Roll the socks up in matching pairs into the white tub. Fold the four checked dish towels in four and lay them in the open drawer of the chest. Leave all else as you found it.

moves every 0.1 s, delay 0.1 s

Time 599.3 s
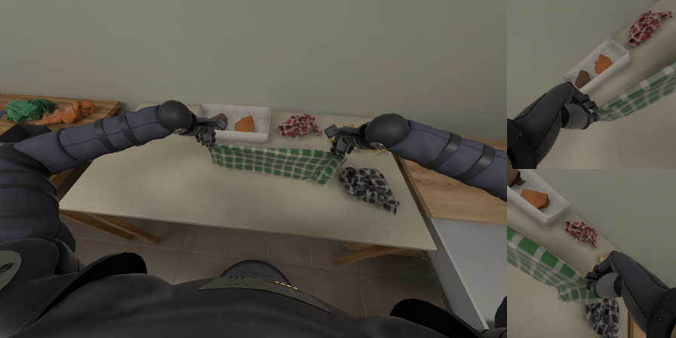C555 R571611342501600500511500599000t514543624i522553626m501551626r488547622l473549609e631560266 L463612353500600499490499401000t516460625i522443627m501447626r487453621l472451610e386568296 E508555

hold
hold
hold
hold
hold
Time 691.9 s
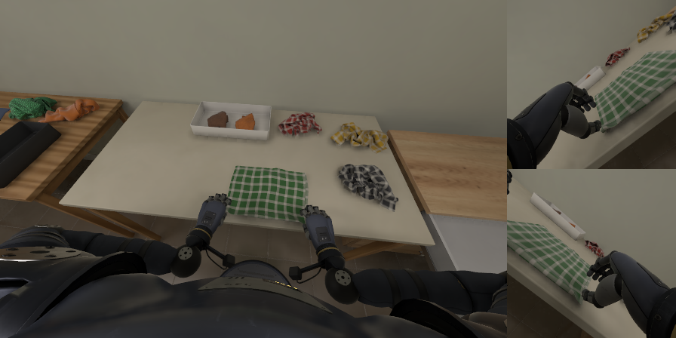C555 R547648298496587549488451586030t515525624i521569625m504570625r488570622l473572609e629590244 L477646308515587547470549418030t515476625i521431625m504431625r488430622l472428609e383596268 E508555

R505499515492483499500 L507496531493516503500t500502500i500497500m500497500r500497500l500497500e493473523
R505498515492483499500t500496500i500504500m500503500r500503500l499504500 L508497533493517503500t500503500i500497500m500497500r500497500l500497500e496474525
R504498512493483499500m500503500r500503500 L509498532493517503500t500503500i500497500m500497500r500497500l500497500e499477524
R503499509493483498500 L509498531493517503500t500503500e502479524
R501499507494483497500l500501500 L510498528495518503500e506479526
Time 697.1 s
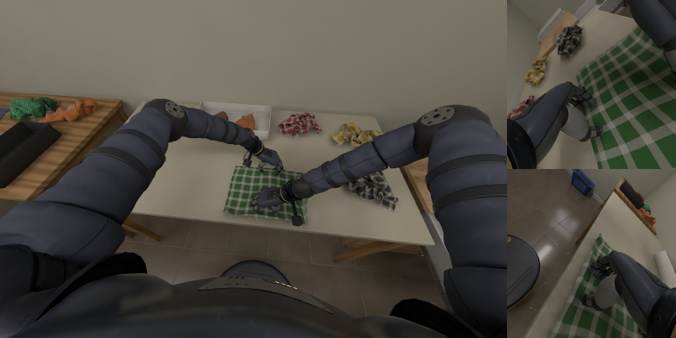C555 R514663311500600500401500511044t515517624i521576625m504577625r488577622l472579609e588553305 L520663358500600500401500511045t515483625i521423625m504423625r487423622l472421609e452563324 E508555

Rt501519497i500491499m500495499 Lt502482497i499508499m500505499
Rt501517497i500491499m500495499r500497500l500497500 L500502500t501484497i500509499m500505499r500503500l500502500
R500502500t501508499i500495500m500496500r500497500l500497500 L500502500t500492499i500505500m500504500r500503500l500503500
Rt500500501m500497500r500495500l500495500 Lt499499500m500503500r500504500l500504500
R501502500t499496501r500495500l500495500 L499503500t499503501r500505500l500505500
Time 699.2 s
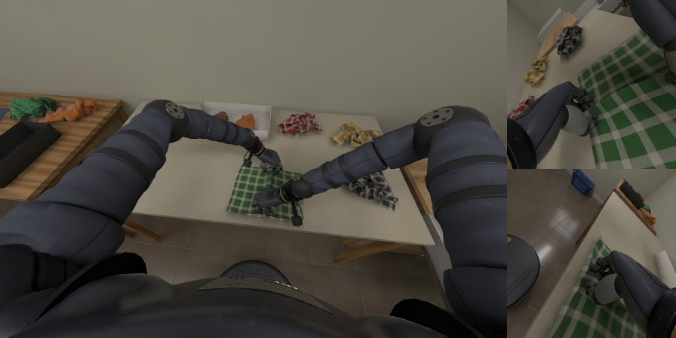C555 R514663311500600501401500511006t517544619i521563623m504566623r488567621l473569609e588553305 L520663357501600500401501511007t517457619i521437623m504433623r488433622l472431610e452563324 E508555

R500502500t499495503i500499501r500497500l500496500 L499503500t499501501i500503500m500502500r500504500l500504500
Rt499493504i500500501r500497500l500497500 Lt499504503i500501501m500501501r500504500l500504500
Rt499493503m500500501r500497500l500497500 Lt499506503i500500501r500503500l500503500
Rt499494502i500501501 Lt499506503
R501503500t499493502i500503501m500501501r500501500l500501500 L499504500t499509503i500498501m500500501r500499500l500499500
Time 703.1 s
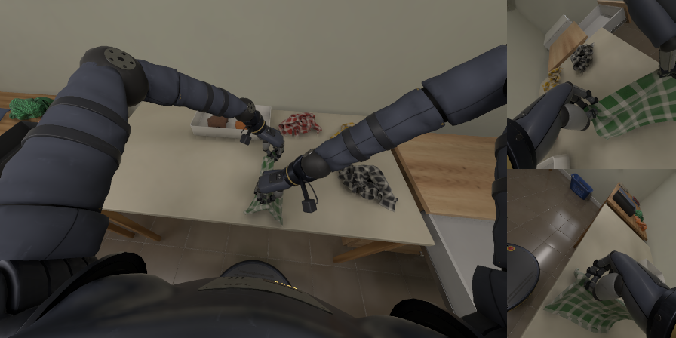C555 R514629308501600500401501511000t518543622i524559625m505558624r488555622l472555609e585518298 L519629354500600500401499511000t517449620i528441626m504446623r488447622l472444610e440538324 E508555

R499477493 L500476496i499526489
R499479493r500498500 L500479496
R499481494m500489495l500499500 L499481496t502475484i501528488
R500485496t502534480 L499485497i492526489l501501500
R500492498 L500492498
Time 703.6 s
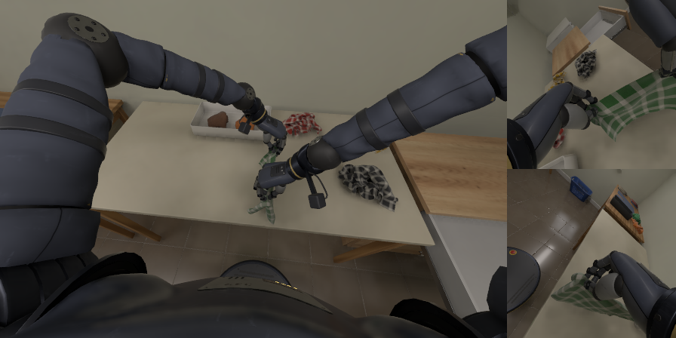C555 R513616305501600500401501511000t519543623i525559626m504558625r488554622l472555609e583505292 L519617351499600500401499511000t521448620i529439626m504450622r488448622l472446610e438528321 E508555

hold
Li489523490
Lt500476485m500504498r500501500
hold
hold
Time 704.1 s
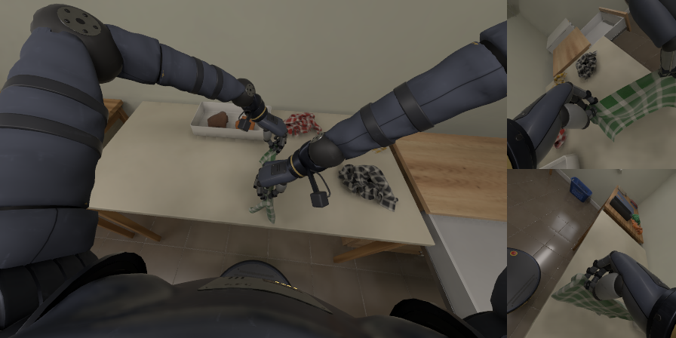C555 R513614304501600500401501511000t518543623i525559626m504557625r487554622l472554609e582503290 L519615351499600500401499511000t519447619i529440626m504449622r488448622l473447610e438526321 E508555

hold
Li492524489
hold
Li494526489 E490499
E468496
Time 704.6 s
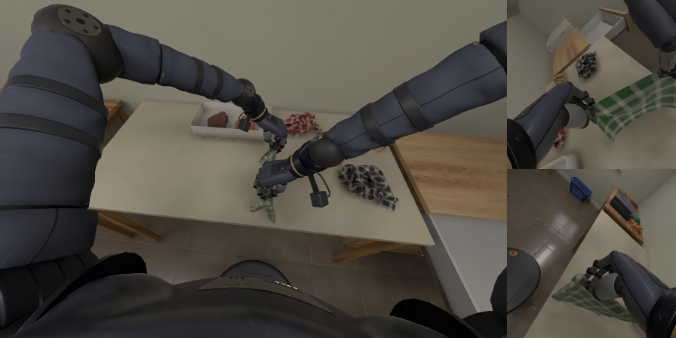C555 R513614305501600500401501511000t518543623i525559626m504557625r487554622l472554609e582503290 L519615351499600500401499511000t516445619i520436627m503449622r488449622l473447610e438526321 E508555

E437492
E406489
E378486
E358483
E346481
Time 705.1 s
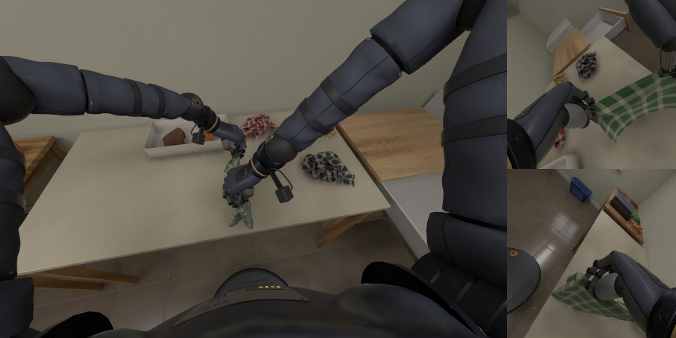C553 R487615303501600500403501476000t518543623i525559626m504557625r487554622l472554609e557504314 L476616349500600500403499476000t518446619i522436627m504449623r488449622l473447610e410527292 E488553

E343481
E350482
E366484
E390487
E421490
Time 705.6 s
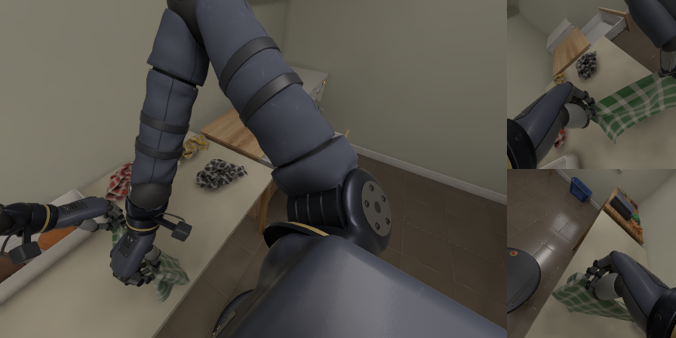C547 R438617268501600501451501413000t518543623i525559626m504557625r487554622l472554609e478506326 L397618291500600499451499413000t518446619i522436627m504449623r488449622l473447610e393529205 E441547

E454494
hold
hold
hold
hold
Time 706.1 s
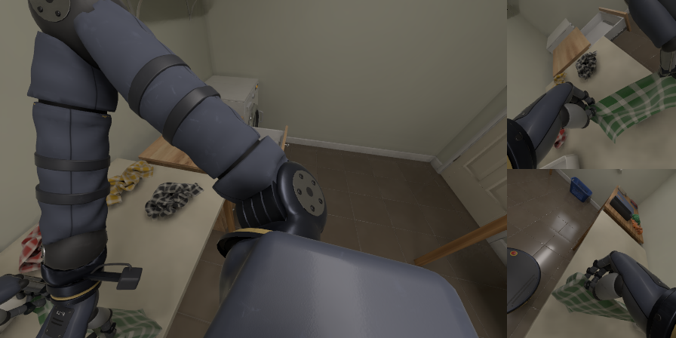C545 R429618248501600501477501403000t518543623i525559626m504557625r487554622l472554609e452506315 L384619259500600499477499403000t518446619i522436627m504449623r488449622l473447610e404530175 E425545

hold
hold
E503501
E517504
E543510
E576517
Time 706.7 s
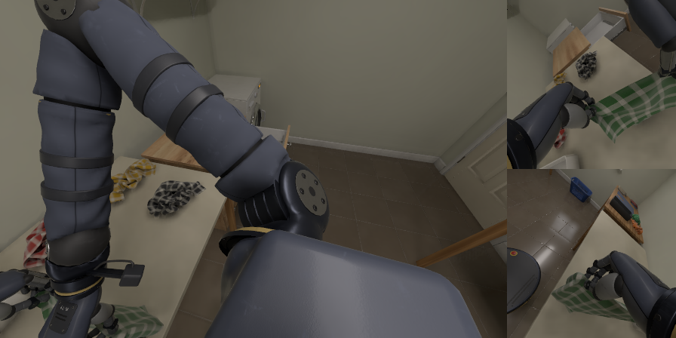C546 R431618253501600501471501404000t518543623i525559626m504557625r487554622l472554609e458506318 L386618267500600499471499404000t518446619i522436627m504449623r488449622l473447610e401530182 E429546

E607524
E632530
E648534
E653535
E647533
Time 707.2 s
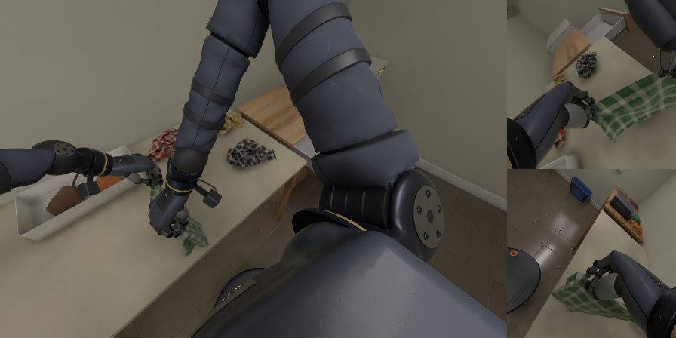C555 R463615294501600500417501445000t518543623i525559626m504557625r487554622l472554609e525503328 L437615334500600500417499445000t518446619i522436627m504449623r488449622l473447610e394526258 E468555

E631530
E605524
E572516
hold
hold
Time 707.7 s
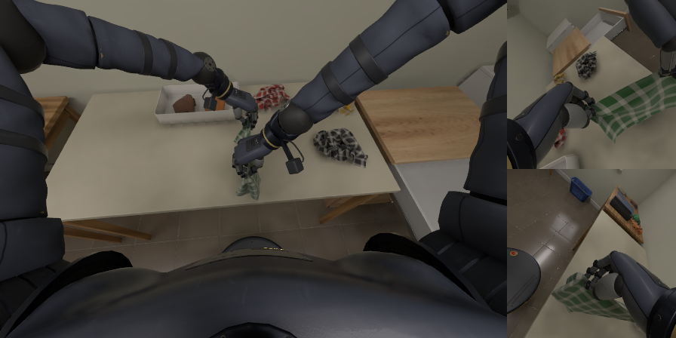C562 R500612307501600500400501494000t518543623i525559626m504557625r487554622l472554609e571501305 L498613354499600500400499494000t518446619i522436627m504449623r488449622l473447610e423524310 E498562

hold
hold
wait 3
B500500499
B500500495
B500500488
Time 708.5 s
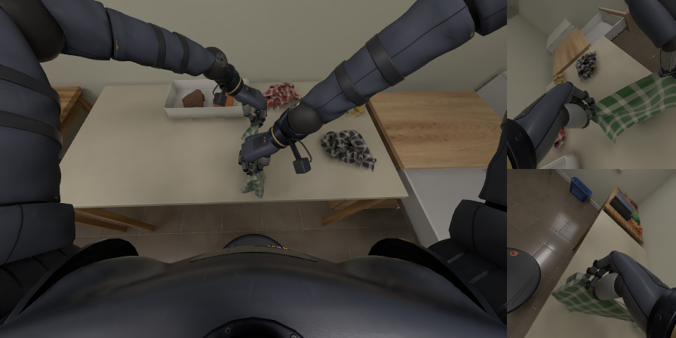C562 R503612307501600500400501497000t518543623i525559626m504557625r487554622l472554609e573500303 L502612354500600500400500497000t518446619i522436627m504449622r488449622l473447610e426524313 E500562

B500500481
B500500475
B500500470
B500500464
L501499500 B500500457
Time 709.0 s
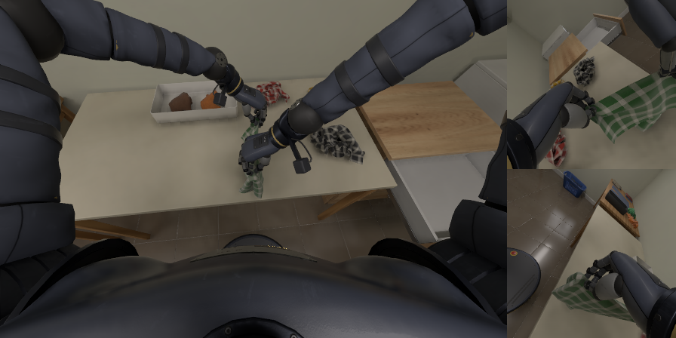C562 R503612307501600500400501497000t518543623i525559626m504557625r487554622l472554609e572500303 L502612354500600500400500497000t518446619i522436627m504449622r488449622l473447610e425524312 E500562

R501500499 B500500452
B500500447
L501500500 B500500442
B500500437
B500500433
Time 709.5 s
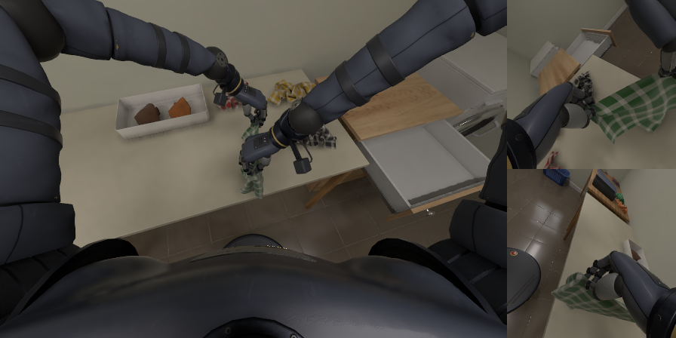C562 R503612307501600500400501497000t518543623i525558626m504557625r487554622l472554609e572500304 L502612354500600500400499497000t518446619i522436627m504450622r488449622l473447610e424524311 E500562

B500500430
B500500426
Rm501489495r500498499 L501500500 B500500423
B500500420
B500500418
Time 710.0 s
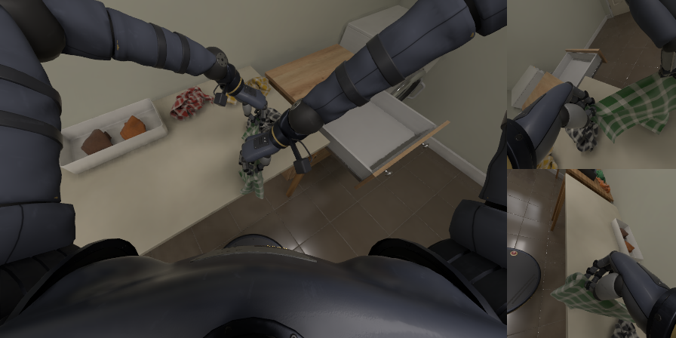C562 R503612307501600500400501497000t517543623i525558626m504558625r487554622l472554609e574500302 L503613354499600500400499497000t518446619i523436627m504450622r488449622l473447610e426524313 E500562

B500500417
B500500416
L500499499 B500500415
B500500414
Lm501504498 B500500414
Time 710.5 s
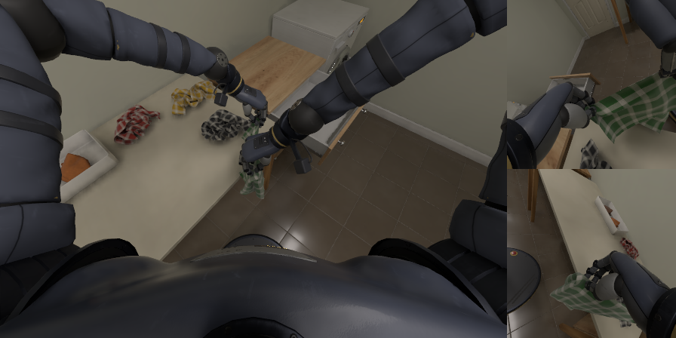C562 R503612307501600500400501497000t516543623i525558626m504558625r487554622l472554609e574500302 L503612354499600500400499497000t518446619i523435627m504450622r488449622l473447610e426524313 E500562

Li497530488 B500500415
B500500417
B500500419
B500500421
B500500423
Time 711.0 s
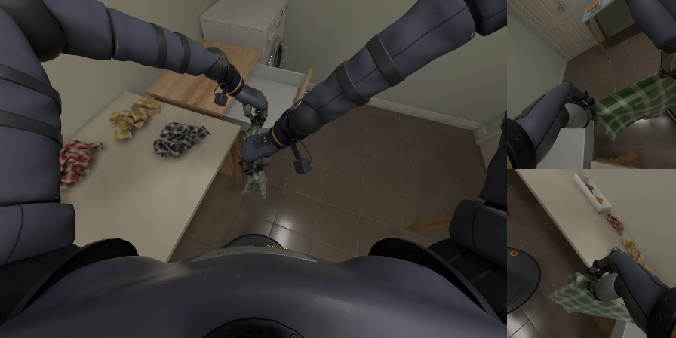C562 R503612307501600500400501497000t515543623i525557626m504558625r487555622l472554609e571500305 L503612354499600500400499497000t518446619i522436627m504450622r488449622l473447610e423524310 E500562

B500500426
B500500430
B500500435
B500500439
B500500444
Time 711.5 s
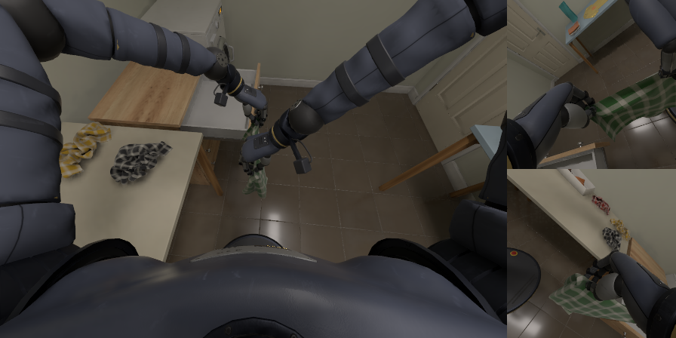C562 R503612307501600500400501497000t514543623i525557625m504558625r487555622l472554609e571500304 L502612354499600500400499497000t518446619i522436627m504450622r488449622l473447610e424524311 E500562

L499500500 B500500449
B500500454
B500500459
L499499500 B500500465
B500500471
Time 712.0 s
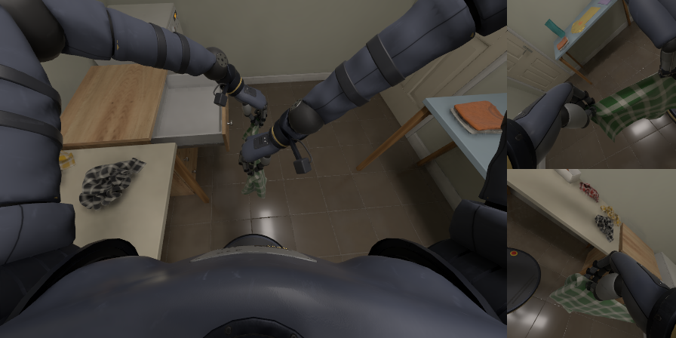C562 R503612307501600500400501497000t514543623i525557625m504558625r487555622l472554609e572500303 L502612354499600500400499497000t518446619i522436627m504450622r488449622l473447610e425524312 E500562

B500500478
L499500500 B500500484
R498500500 L498500500 B500500490
hold
B502500500
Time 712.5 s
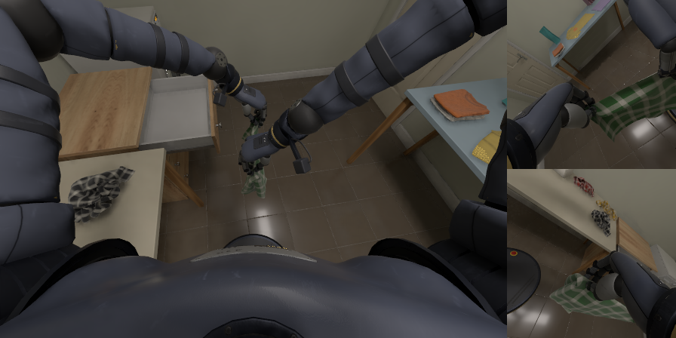C562 R503612307501600500400501497000t514543623i525557625m504558625r487555623l472554609e573500303 L502612354499600500400499497000t518445619i522436627m504450622r488449622l473447610e425524313 E500562

R500499499 B507500501
B512500501
B516500500
B520500500
B524500500
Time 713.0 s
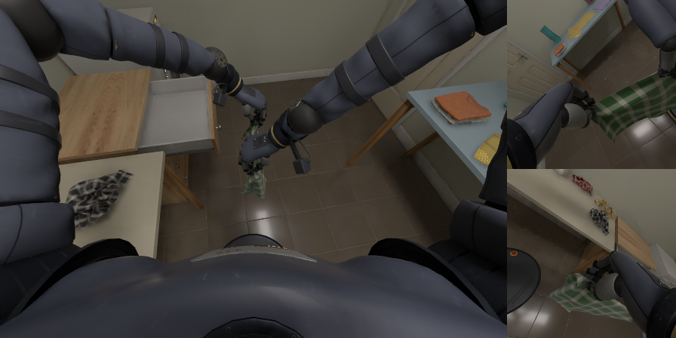C562 R503612307501600500400501497000t514543623i525557625m504558625r487555623l472554609e573500302 L502612354499600500400499497000t518445619i522436627m504450622r488449622l473447610e426524312 E500562

L500500501 B528500500
B533500499
B537500499
B541500499
B545500499
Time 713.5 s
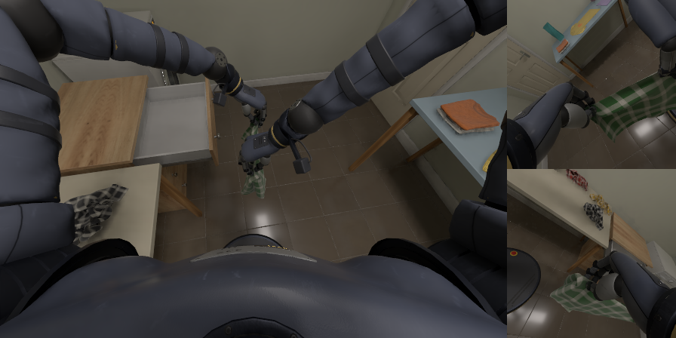C562 R503612307501600500400501497000t514543623i525557625m504558625r487555623l472554609e573500301 L502612354499600500400499497000t518445619i522436627m504450622r488449622l473447610e426524311 E500562

B548500499
B551500499
B554500499
B557500499
B560500499
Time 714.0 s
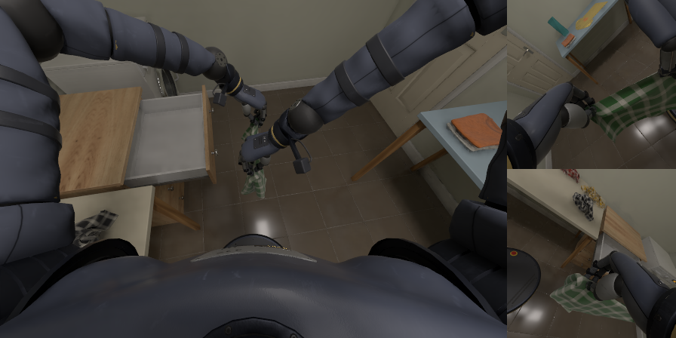C562 R503612307501600500400501497000t514543623i525557625m504558625r487555623l472554609e573500300 L502612354499600500400499497000t518445619i522436627m504450622r488449622l473447610e426524310 E500562

B563500499
B565500499
B567500499
B569500499
B570500499
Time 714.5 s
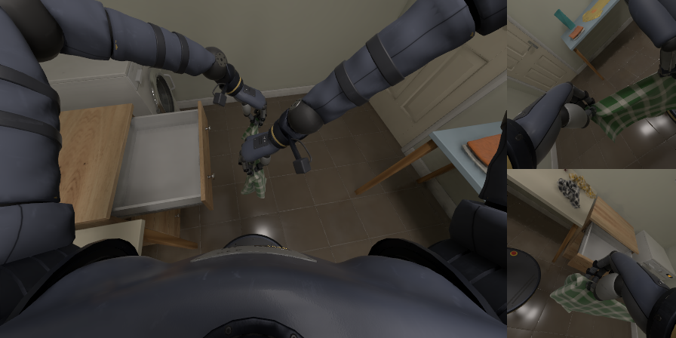C562 R503612307501600500400501497000t514543623i525557625m504558625r487555623l472554609e573500299 L502612354499600500400499497000t518445619i522436627m504450622r488449622l473447610e426524309 E500562

B571500499
B572500499
B573500499
B574500498
B574500498
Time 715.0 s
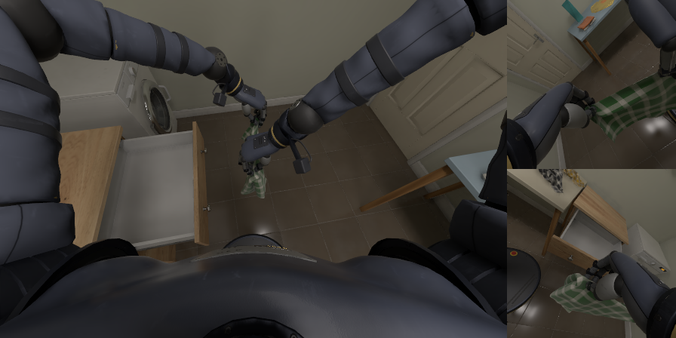C562 R503612307501600500400501497000t514543623i525557625m504558625r487555623l472554609e573500303 L502612354499600500400499497000t518445619i522436627m504450622r488449622l473447610e426524313 E500562

B573500499
B573500499
B572500499
B571500499
B570500499
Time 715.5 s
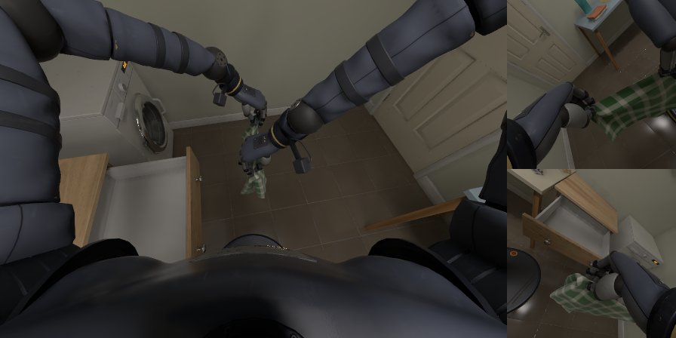C562 R503612307501600500400501497000t514543623i525557625m504558625r487555623l472554609e573500302 L502612354499600500400499497000t518445619i522436627m504450622r488449622l473447610e426524313 E500562

B568500498
B566500498
B564500499
B562500499
B560500499
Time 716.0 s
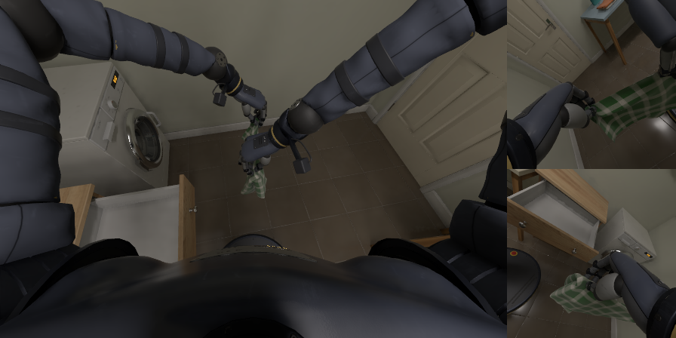C562 R503612307501600500400501497000t514543623i525557625m504558625r487555623l472554609e573500299 L502612354499600500400499497000t518445619i522436627m504450622r488449622l473447610e426524309 E500562

R500500499 B557500499
B554500499
B551500499
B547500499
B543500499
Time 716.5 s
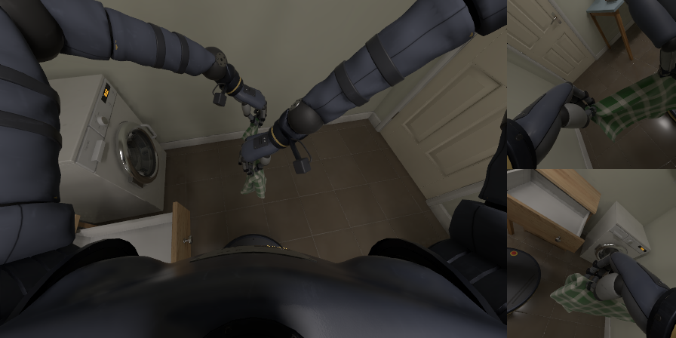C562 R503612307501600500400501497000t514543623i525557625m504558625r487555623l472554609e573500302 L502612354499600500400499497000t518445619i522436627m504450622r488449622l473447610e426524312 E500562

B540500499
B537500500
B532500500
B528500500
B524500499
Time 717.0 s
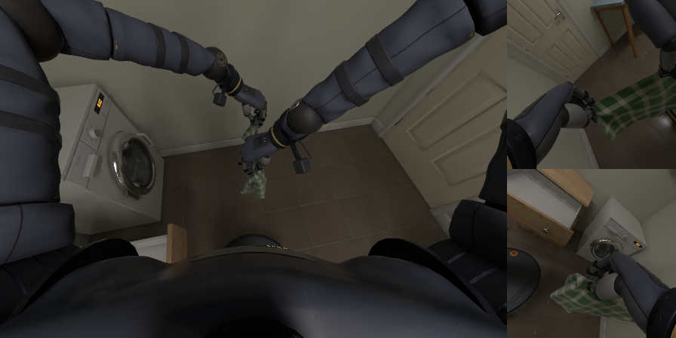C562 R503612307501600499400501497000t514543623i525557625m504558625r487555623l472554609e573500300 L502613354499600500400499497000t518445619i522436627m504450622r488449622l473447610e426524311 E500562

B519500499
B514500500
B510500500
B506500500
B502500501
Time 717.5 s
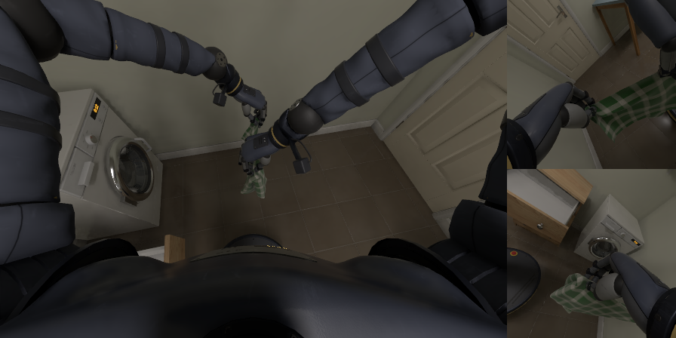C562 R503612307501600500400501497000t514543623i525557625m504558625r487555623l472554609e573500302 L502612354499600500400499497000t518445619i522436627m504450622r488449622l473447610e426524312 E500562

B500500505
B500500511
B500500518
B500500524
R499500500500499500500 B500500530
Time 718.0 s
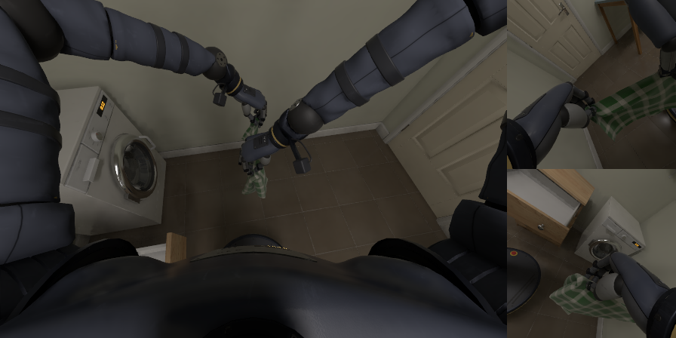C562 R503612307501600500400501497000t514543623i525557625m504558625r487555623l472554609e573500303 L502612354499600500400499497000t518445619i522436627m504450622r488449622l473447610e426524313 E500562

L499500500 B500500536
R499500499 B500500542
B500500547
L499500500 B500500551
B500500556
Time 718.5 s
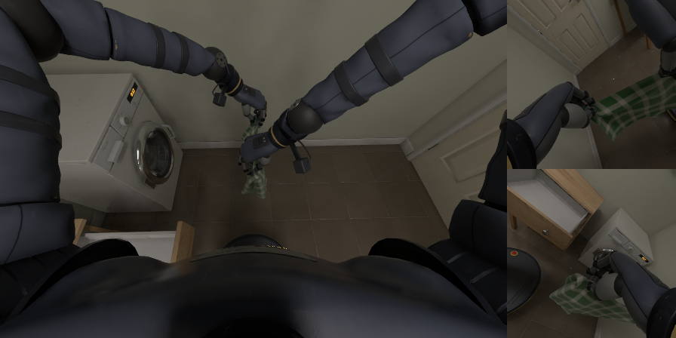C562 R503612307501600500400501496000t514543623i525557625m504558625r487555623l472554609e573500303 L502612354499600500400499497000t518446619i522436627m504450622r488449622l473447610e425524313 E500562

B500500561
R499499499 L499499500 B500500566
B500500570
B500500573
B500500576
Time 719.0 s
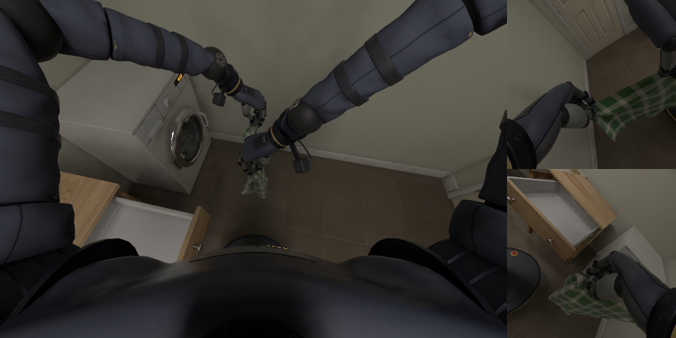C562 R503612307501600500400501496000t514543623i525557625m504558625r487555623l472554609e575500301 L501612354499600500400499497000t518446619i522436627m504450622r488449622l473447610e428524315 E500562

B500500578
B500500581
B500500583
B500500585
L499500500 B500500585
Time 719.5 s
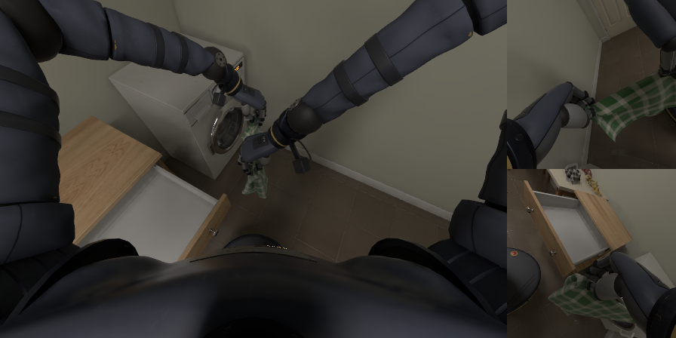C562 R503612307501600500400501496000t515543623i525557625m504558625r487555623l472554609e575500300 L501612354500600500400499497000t518446619i522436627m504450622r488449622l473447610e428524315 E500562

B500500585
B500500585
B500500585
B500500585
B500500583
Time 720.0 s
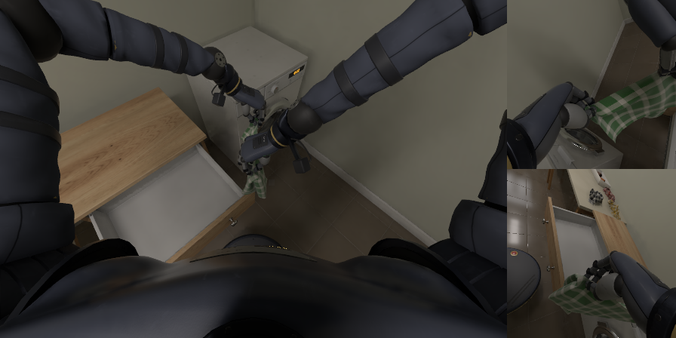C562 R503612307501600500400501496000t515544623i525557625m504558625r487555623l472554609e575500300 L501612354500600500400500497000t519446619i522436627m504450623r488449622l473447610e428524315 E500562

B500500581
B500500578
B500500575
B500500572
B500500569
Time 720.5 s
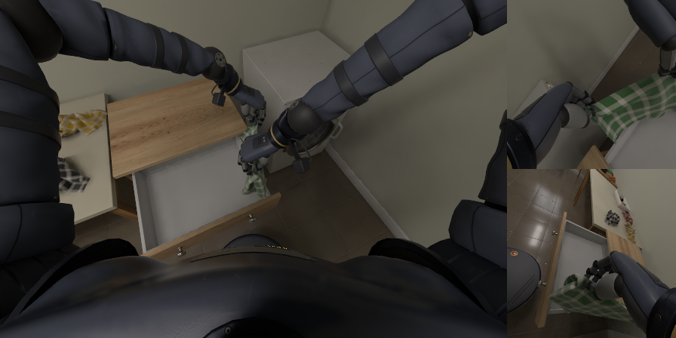C562 R503612307501600500400501496000t515544623i525557625m504558625r487555622l472554609e573500303 L501612354500600500400500497000t519446619i522435627m504450623r488449622l473447610e425524313 E500562

B500500564
B500500560
B500500555
L502499500 B500500550
B500500544
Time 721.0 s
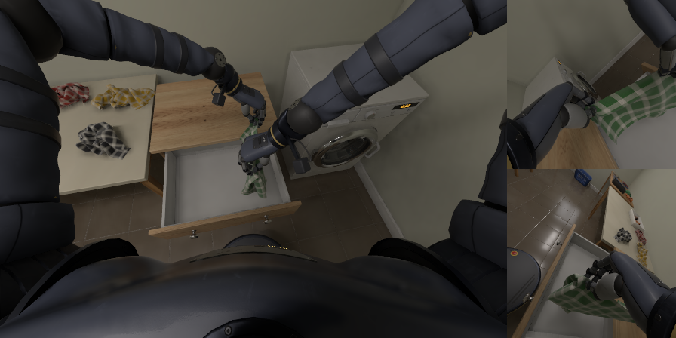C562 R503612307501600500400501496000t515544623i525557625m504558625r487555622l472554609e573500303 L502612354500600500400500497000t519446619i522435627m504450623r488449622l473447610e426524313 E500562

L501500500 B500500539
R501500500 B500500534
B500500528
L501500500 B500500521
R501500499 B500500515
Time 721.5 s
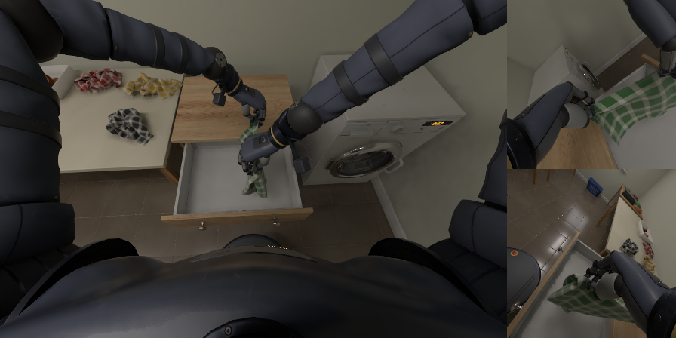C562 R503612307501600500400501496000t515544622i525557625m504558625r487555622l472554609e574500302 L502612354500600500400500497000t519446619i522435627m504450623r488449622l473447610e426524313 E500562

L502499500 B500500509
hold
hold
L500500500
hold
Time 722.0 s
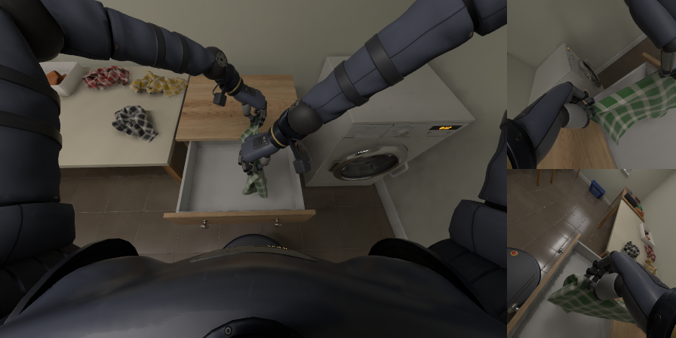C562 R503612307501600500400501496000t515544622i525557625m504558625r487555622l472554609e573500303 L502612354499600500400499497000t519446619i522435627m504450623r488449622l473447610e426524313 E500562

hold
R500500500
R500503500e500503500 L500503500e500504500
R500510500e500510500 L500510500e500511500
R500518500e500518501 L500519500e500518500
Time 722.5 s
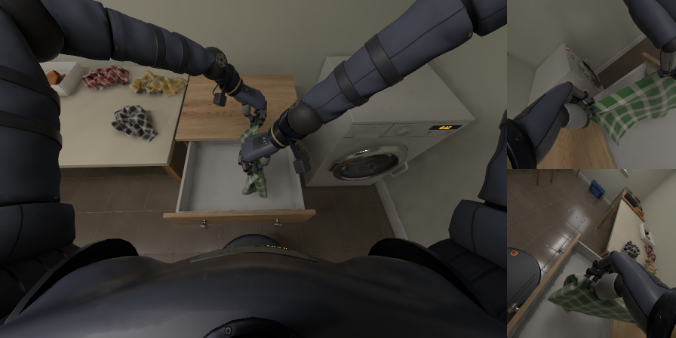C562 R503612307501600500400501496000t515544622i525557625m504558625r487555622l472554609e573501303 L502613354499600500400499497000t519446619i522435627m504450623r488449622l473447610e426524313 E500562

R500524500e501525503 L500524500e501522501
R500525500e501526503 L500525500e501523501
R500522500e500523501 L500522500e500522500
R500520499e500521500 L500520500e500521500
R500520499e500520500 L500519500e500520500
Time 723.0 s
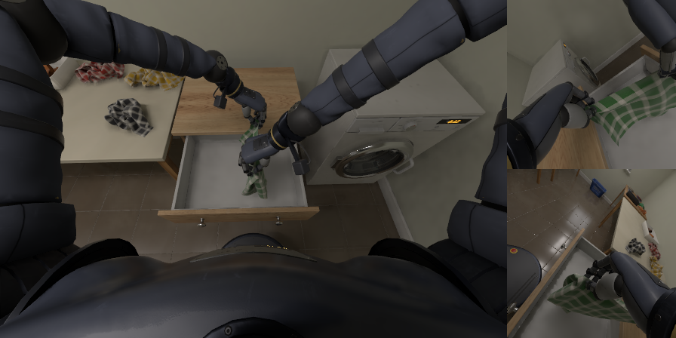C562 R503614307501600500400501496000t515544622i525557625m504558625r487555622l472554609e573501304 L502614354499600500400499497000t519446619i522435627m504450623r488449622l473447610e426524313 E500562

R500518499e499518498 L500518500e500519500
R500512500e498511495 L500512500e500515498
hold
hold
hold
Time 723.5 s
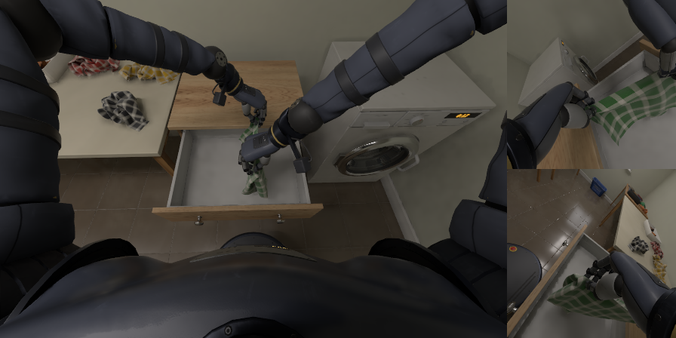C562 R503612307501600500400501496000t515544622i525557625m504558625r487555622l472554609e573500302 L502612354499600500400499497000t519446619i522435627m504450623r488449622l473447610e426524313 E500562

hold
hold
R506500499 L507501500
R513500498e519505498 L513500499
R515500498e525508499 L516500499
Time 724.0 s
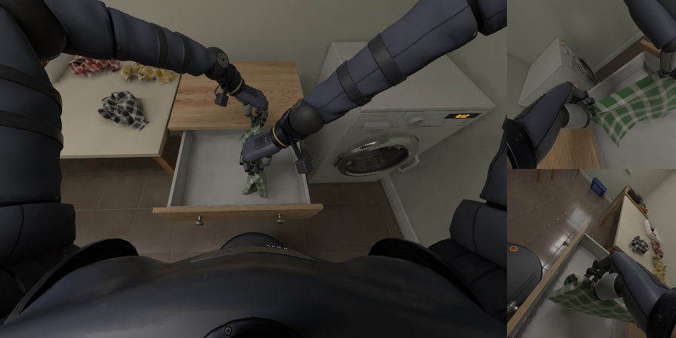C562 R506612307501600500400501496000t515544622i525557625m504558625r487555622l472554609e577501302 L505612354500600500400500497000t519446619i522435627m504450623r488449622l473447610e428524313 E500562

R516501499500501500500e524508498 L515500499
R515502499e523508497 L515501499500501500500
R514502499e524509496 L515502499e508508504
R515502498500500500500e525510496 L515502499e506511504
R516502499e525511495 L515502500e506511504
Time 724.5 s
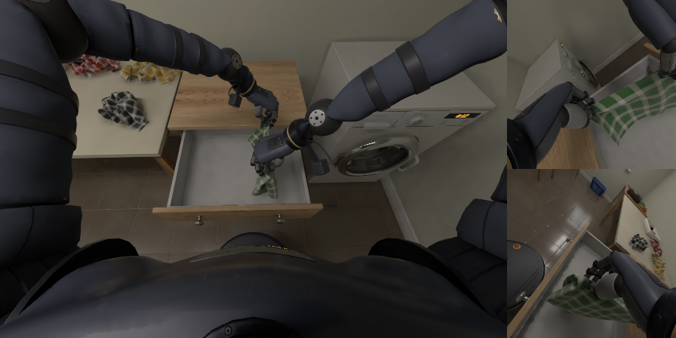C562 R513613307501600500400501497000t515544622i525557625m504558625r487555622l472554609e587505301 L512613353499600500400499498000t519446619i522435627m504450623r488449622l473447610e433525315 E500562

R517503499e525511494 L517503499e507511504
R517504498500501500500e525512493 L518504499e508512504
R517504498e524513492 L517504499e509512504
R516504499e524514491 L516505500e509512503
R516506499e523515491 L516505500500501499500
